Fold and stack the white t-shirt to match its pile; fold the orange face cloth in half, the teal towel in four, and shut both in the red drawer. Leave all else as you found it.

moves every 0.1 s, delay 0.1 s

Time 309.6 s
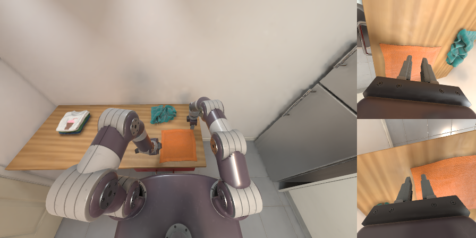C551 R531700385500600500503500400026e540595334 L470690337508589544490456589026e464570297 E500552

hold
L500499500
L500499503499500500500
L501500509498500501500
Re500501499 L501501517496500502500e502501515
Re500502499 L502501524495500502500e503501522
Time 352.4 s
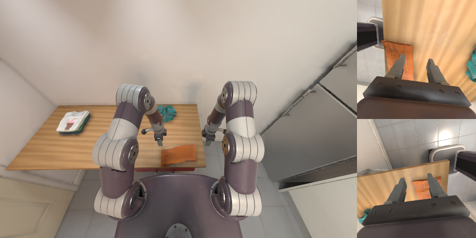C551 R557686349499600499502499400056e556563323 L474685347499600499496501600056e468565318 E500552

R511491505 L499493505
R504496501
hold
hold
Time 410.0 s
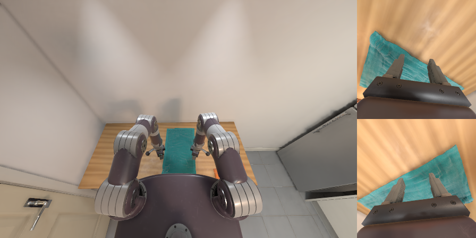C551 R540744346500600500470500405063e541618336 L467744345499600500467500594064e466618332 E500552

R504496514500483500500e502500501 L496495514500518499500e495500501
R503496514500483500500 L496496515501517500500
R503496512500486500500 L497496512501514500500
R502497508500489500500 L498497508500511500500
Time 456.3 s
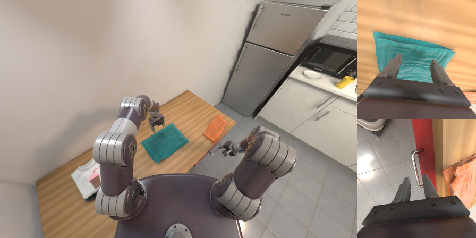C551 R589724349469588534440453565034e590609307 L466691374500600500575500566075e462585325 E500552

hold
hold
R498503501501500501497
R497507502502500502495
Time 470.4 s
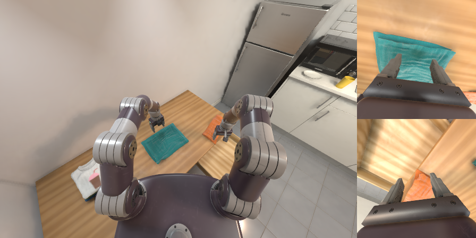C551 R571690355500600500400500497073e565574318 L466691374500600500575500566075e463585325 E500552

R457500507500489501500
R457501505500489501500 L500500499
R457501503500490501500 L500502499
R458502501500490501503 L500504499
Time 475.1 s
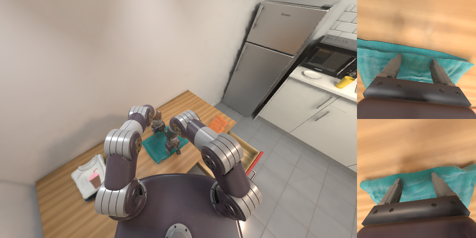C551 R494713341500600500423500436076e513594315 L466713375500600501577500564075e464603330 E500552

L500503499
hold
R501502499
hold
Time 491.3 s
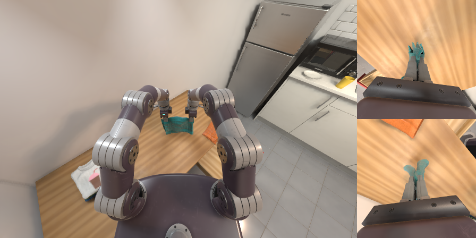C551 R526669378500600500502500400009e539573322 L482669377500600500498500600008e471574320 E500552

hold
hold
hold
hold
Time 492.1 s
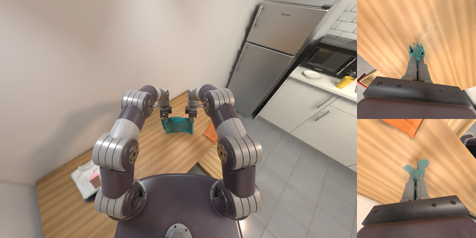C551 R526669378500600500502500400009e539573322 L482669377500600500498500600008e471574320 E500552

hold
hold
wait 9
B499496502
B497491506
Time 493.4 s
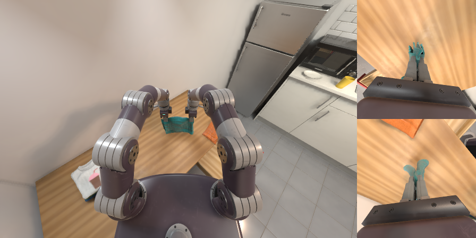C551 R527669378500600499502499400009e539573322 L482669377500600500498500600008e471574320 E500552

B495484510
R502499498 B493478514
B491471517
B489465521
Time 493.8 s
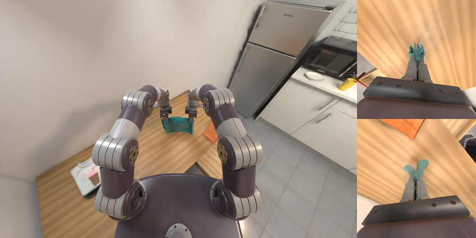C551 R527669378500600500502500400009e541572322 L482669377500600500498500600008e473573319 E500552

B488460524
B486455528
B485450531
B484445534
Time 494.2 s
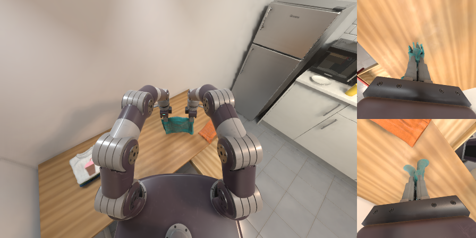C551 R526669378500600499502499400009e541573322 L482669377500600500498500600008e473574319 E500552

B483441536
B482437538
B481434540
B481432542
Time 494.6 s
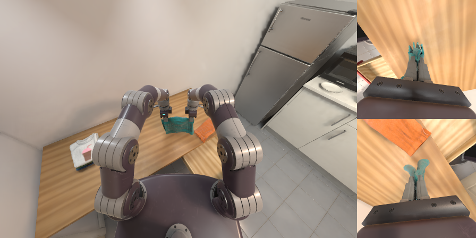C551 R526669378500600500502500400009e542573322 L482669377500600500498500600008e474574319 E500552

B480430543
B480429543
B479428544
B479428544
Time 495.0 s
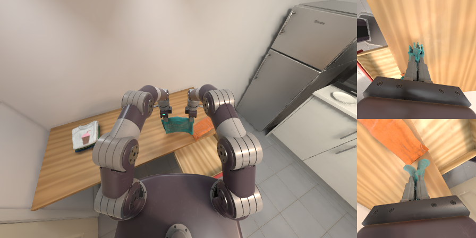C551 R526669378500600500502500400009e539573323 L482669378500600500498500600008e471574320 E500552

B480428544
B480429543
B480430542
B481433541
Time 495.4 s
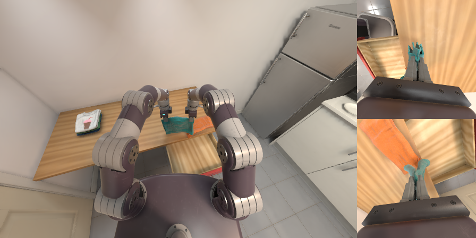C551 R526669379500600500502500400009e541573322 L482669378500600500498500600008e473574319 E500552

B482436540
B482439538
B483443535
B485447532
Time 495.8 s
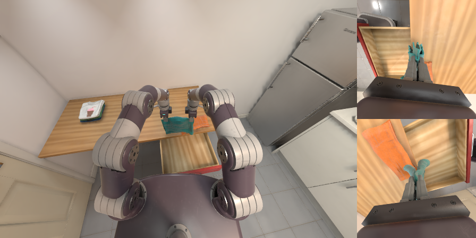C551 R526669378500600499502499400009e540573322 L482669378500600500498500600008e472574319 E500552

B486452529
B487457526
B488462523
B490468520
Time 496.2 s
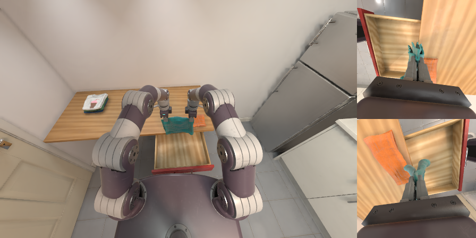C551 R526669378500600500502500400009e538573323 L481669378500600500498500600008e470574320 E500552

B492474516
B494481512
B496487508
B498493504
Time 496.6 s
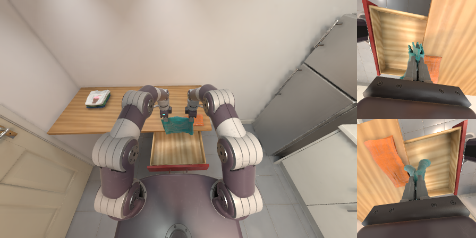C551 R526669379500600500502500400009e538573323 L481669378500600500498500600008e470574320 E500552

hold
hold
hold
hold
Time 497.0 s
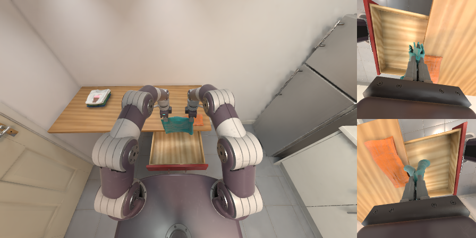C551 R526669378500600499502499400009e539573322 L482669377500600500498500600008e471574320 E500552

hold
hold
hold
hold
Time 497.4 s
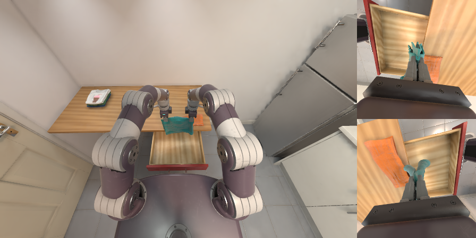C551 R526669378500600500502500400009e539573322 L482669377500600500498500600008e471574320 E500552

hold
hold
hold
hold
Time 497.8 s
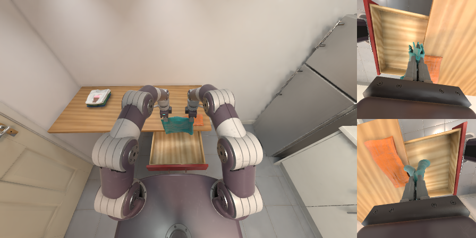C551 R526669378500600500502500400009e539573322 L482669377500600500498500600008e471574320 E500552

hold
hold
hold
hold
hold
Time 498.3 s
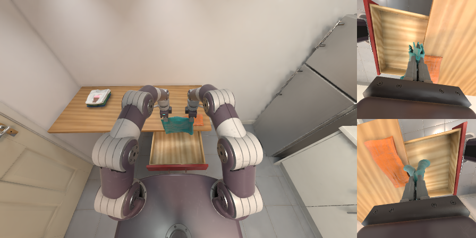C551 R526669378500600500502500400009e539573322 L482669377500600500498500600008e471574320 E500552

R499503496 L499503496
R498508493 L497508492
R496513489500499500500 L496513489500499500500
R495516487 L495516487
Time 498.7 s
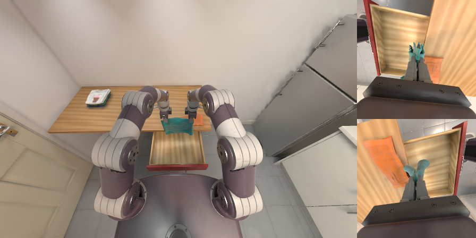C551 R526672377500600499502499400009e538573322 L481672375500600500498500600008e470574320 E500552

R495518487501498500500 L495518486
R496519487 L495518487501499500500
R497519490 L496519489
R498521492501499501500 L497520491501499500500
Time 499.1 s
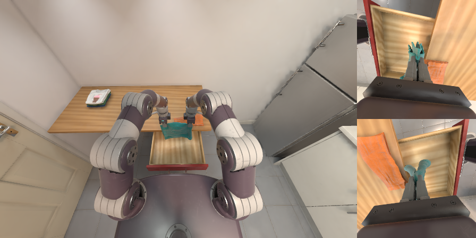C551 R524680372500600500503500400009e536576322 L479680371500600500497500600008e470576320 E500552

R498522496503499501500 L498521495502499500500
R499521498504499501500 L499522498503499499500
R500520500504500501500 L500521500504500499500
R500519500505500501500 L500519501505500499500
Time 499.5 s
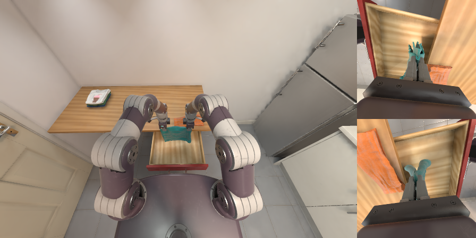C551 R523689371499600504504504400009e536581324 L478689369501600503496497600008e470581321 E500552

R500515501506499501500 L500515501507500499500
R500511502508499502500 L500512502508499499500
R501509502509500502500 L500510502509499498500
R500509502509500502500 L500509502509500498500
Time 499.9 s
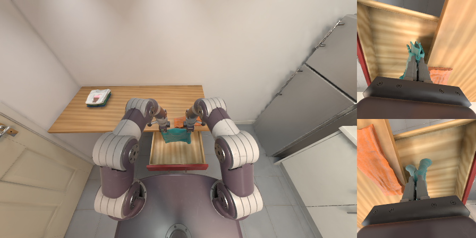C551 R523696372496599514504514401009e536584323 L479697370503599514496486599008e470584321 E500552

R500510501508500502500 L500509501508500499500
R500510499507500502500 L500510499508500499500
R500512494506500502500 L500513494506500499500
R500515489 L500515489
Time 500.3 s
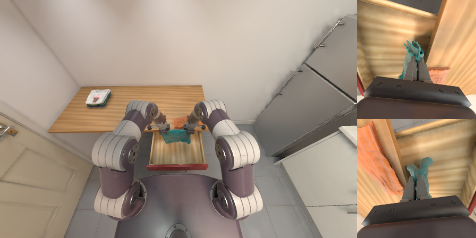C551 R523702372494597523503523403009e536586323 L478702370504597524496476597008e470586320 E500552

R500513488 L500513487502500499500
R500509490501500500500 L500510490
R500504494 L500504494
L500501497
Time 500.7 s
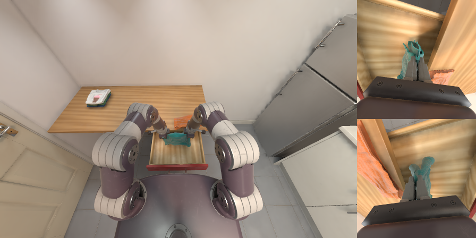C551 R523706368493597524503525403009e535588323 L479706366505597525496475597008e470589320 E500552

R500499499501500500500
hold
hold
hold
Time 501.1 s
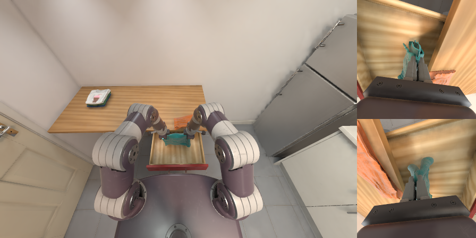C551 R523706368493597525503525403009e535589323 L479706366505597525496475597008e470589320 E500552

hold
R501499500
hold
hold
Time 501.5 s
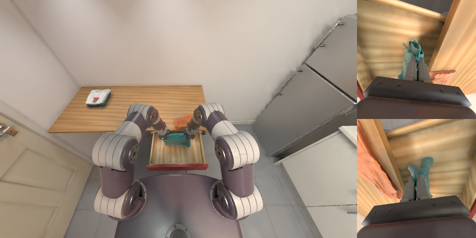C551 R523706368493597525503525403009e536589323 L479706366505597525496475597008e470589320 E500552

hold
hold
L500499499501500500500
hold
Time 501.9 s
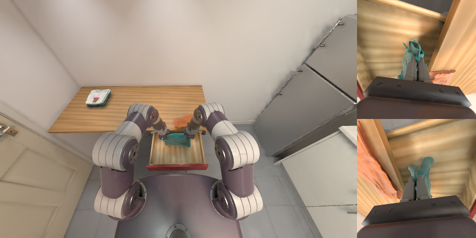C551 R523706368493597525503525403009e536589323 L479706366505597525496475597008e470589320 E500552

hold
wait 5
R500502498500500500500 L500502498500500500500
R501505497499500500500 L500505497499500501500
R501508495498500500500 L501508495498500501500
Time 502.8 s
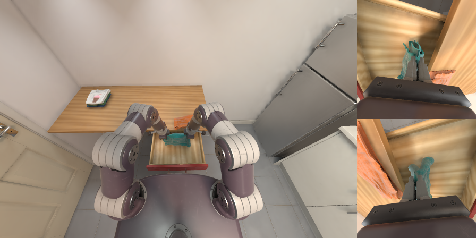C551 R523707368494597524503525403009e535589323 L479707366505597525496475597008e470590321 E500552

R501509492498500500500 L501509494498500501500
R500508490498500500500 L500508491498500500500
R500506488 L500506488
R500505486499500500500 L500505486499500500500
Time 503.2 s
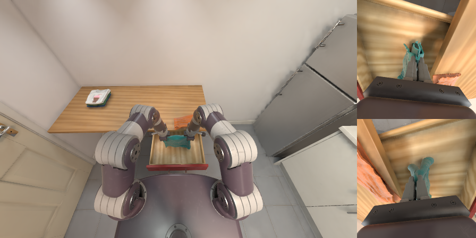C551 R524711365494598521503521402009e535592323 L479711363504598522496479598008e471592321 E500552

R500504486498500500500 L500504486498500501500
R500504487 L500504486
R500504487498500499500 L500504487498500500500
R500505487 L500504487498500500500
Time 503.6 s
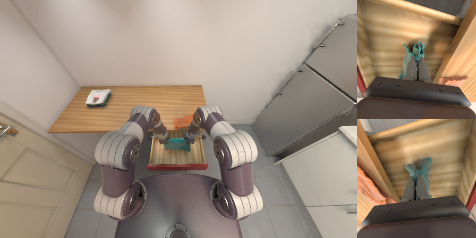C551 R524713359494598519503519402009e534592323 L479713358503598519496481598008e472592320 E500552

R500505487498500499500 L500505487498500500500
R499506488498500500500 L500507488498500500500
R500507488497500500500 L500507489497500501500
R500506490 L500506490
